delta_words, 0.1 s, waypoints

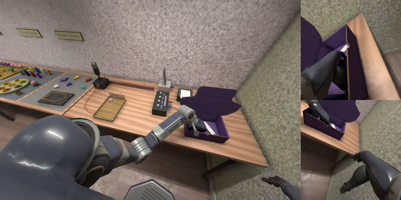R 424 496 9, 0 100 0, 50 0 87, 96, tips 15 -12 123, 21 106 124, 4 106 125, -13 107 122, -28 104 102. L 301 627 326, 0 100 0, -100 0 -7, 24, tips 16 -20 107, 17 -73 108, 6 -44 71, -10 -42 62, -22 -40 56. Base. Head 30 44. Camera 627, 0 70 72, 100 0 0

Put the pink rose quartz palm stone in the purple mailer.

R right 0 tipaway 0 L up 1 tipaway 0 close 1t499500500i500500500m500501503r500500502l500499501 B500500500
